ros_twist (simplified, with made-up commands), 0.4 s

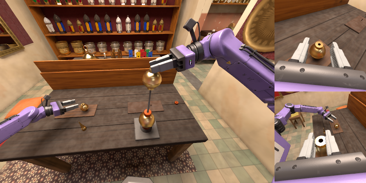R 454 -35 468, -8 94 -34, 100 8 0, 27. L 540 482 121, 72 -61 -34, -65 -76 0, 53. Base. Head 4 41. Camera 134 6 622, 75 5 -66, 7 -100 0

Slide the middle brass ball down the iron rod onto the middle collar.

right_twist: {linear: {x: 0.001, y: 0.001, z: -0.174}, angular: {x: 0.00, y: 0.00, z: 0.00}}
right_gripper: {position: 0.000}
left_twist: {linear: {x: 0.000, y: 0.000, z: 0.000}, angular: {x: 0.00, y: 0.00, z: 0.00}}
left_gripper: {position: 0.053}
cmd_vel: {linear: {x: 0.000, y: 0.000}, angular: {z: 0.000}}
head: {pan: 0.00, tilt: 0.00}
